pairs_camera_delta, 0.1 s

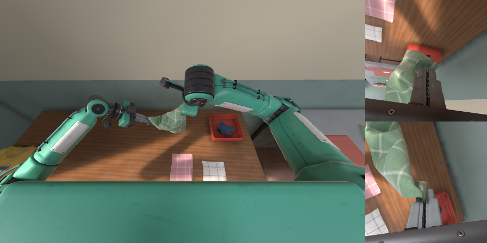R 20 -64 502, -9 12 99, 18 -98 13, 2. L -178 -8 607, 69 25 68, -19 -84 50, 2. Base. Head 0 54. Camera 1538, 0 -58 -81

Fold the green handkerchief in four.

R: position x=-1 y=-1 z=-2 grip=-2 | L: position x=+0 y=+1 z=+1 rotation rx=+0.0 ry=+0.1 rz=-0.4 grip=-1 | base forward=+0 left=+0 turn_left=+0.0
